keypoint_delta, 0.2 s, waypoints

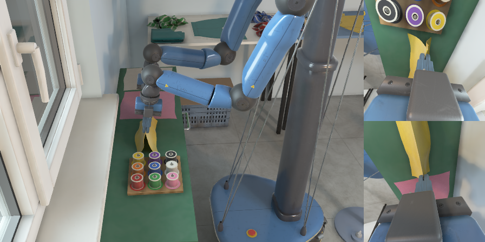R -149 820 1373, -16 99 -1, -99 -16 -6, 2. L -137 822 1190, -15 99 -1, -99 -15 -6, 2. Base. Camera 1682, 0 55 83, 100 0 0

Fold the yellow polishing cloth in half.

R501484500490499500499499500 L501484499497499500488499500 B500500500
